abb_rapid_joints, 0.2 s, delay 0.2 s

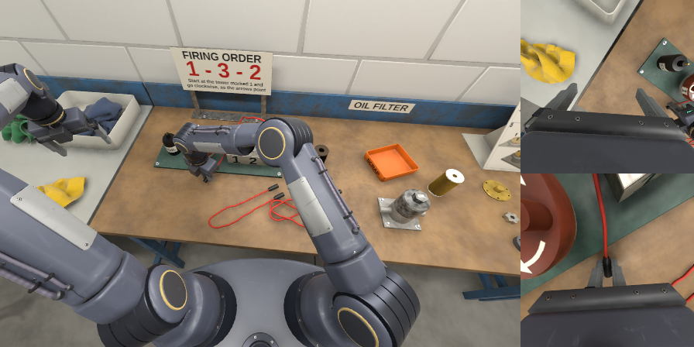R joints -34 79 18 56 -41 65 95, 482 197 15, 6 -3 -100, -52 -85 0, 14. L joints 24 22 -9 76 -13 64 -6, 468 518 208, 14 6 -99, 40 -92 0, 110. Torso joints 558. Base. Head 0 56. Camera 44 3 700, 55 0 -83, 0 -100 0
T_ROB_R: MoveAbsJ [-34.2,79.4,18.3,56.3,-41.4,64.7,95.1], vmax, fine, tool0;
T_ROB_R: g_MoveTo 14.4;
T_ROB_L: MoveAbsJ [24.1,21.9,-9.2,75.7,-13.2,63.5,-6.1], vmax, fine, tool0;
T_ROB_L: g_MoveTo 110.0;
Set_torso [558.4];
Set_base [0.0,0.0,0.0];
Set_head [0.0,56.4];

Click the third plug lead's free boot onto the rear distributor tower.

T_ROB_R: MoveAbsJ [-32.5,78.4,23.8,57.2,-47.4,67.7,97.0], vmax, fine, tool0;
T_ROB_R: g_MoveTo 0.0;
T_ROB_L: MoveAbsJ [24.1,21.9,-9.2,75.7,-13.2,63.4,-6.1], vmax, fine, tool0;
Set_base [0.0,0.1,0.0];
